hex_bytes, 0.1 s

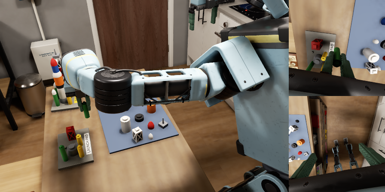R 229 425 1106, 0 100 0, 85 0 52, 110. L -269 623 808, -1 100 -1, 99 1 17, 18. Base. Camera 768, -3 58 81, 100 6 0

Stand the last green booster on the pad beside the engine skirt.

80080080080080080000075D70C81D7F78067BEFFF800800800
